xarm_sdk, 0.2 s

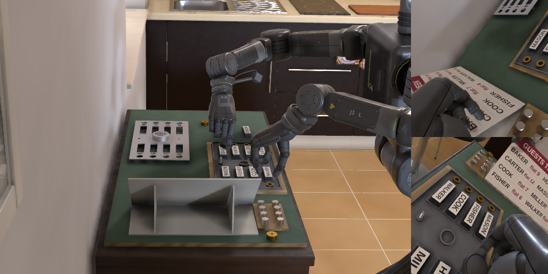R 474 -48 74, 1 -1 -100, -2 100 -1, 20, tips 15 21 124, 15 68 126, 7 44 68, -10 40 60, -21 40 55. L 401 301 145, 0 0 -100, -91 41 0, 14, tips 15 -26 124, 15 -68 125, 7 -43 74, -10 -40 66, -21 -39 59. Base. Camera 607 1761 804, -4 -93 -37, -100 3 3
right.set_servo_cartesian([473.9, -48.5, 73.6, -179.6, 0.4, -178.8])
right.set_gripper_position(173)
right.move_thumb(14.9, 21.1, 124.4)
right.move_index(14.7, 67.5, 125.6)
right.move_middle(6.7, 43.8, 68.2)
right.move_ring(-9.6, 40.0, 60.4)
right.move_little(-20.9, 39.6, 54.6)
left.set_servo_cartesian([401.2, 301.1, 145.5, -180.0, 0.2, -114.4])
left.set_gripper_position(127)
left.move_thumb(14.9, -26.3, 123.8)
left.move_index(15.4, -68.1, 125.4)
left.move_middle(6.5, -43.3, 74.3)
left.move_ring(-9.8, -40.4, 66.0)
left.move_little(-21.3, -39.2, 59.4)
base.move(0.0, 0.0, 0.0)

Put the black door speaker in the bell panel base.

right.set_servo_cartesian([432.9, -19.0, 65.4, -180.0, -0.2, -179.7])
right.set_gripper_position(40)
right.move_thumb(16.1, 39.7, 120.4)
right.move_index(17.4, 49.4, 120.6)
right.move_middle(6.7, 43.8, 65.5)
right.move_ring(-9.6, 40.6, 57.7)
right.move_little(-20.9, 40.3, 52.8)
left.set_servo_cartesian([401.3, 301.1, 145.2, -180.1, 0.2, -114.4])
left.set_gripper_position(130)
left.move_thumb(15.0, -26.7, 123.8)
left.move_index(15.3, -68.3, 125.3)
left.move_middle(6.5, -43.4, 74.0)
left.move_ring(-9.8, -40.4, 65.8)
left.move_little(-20.7, -39.1, 58.8)
base.move(0.1, 0.0, 0.0)
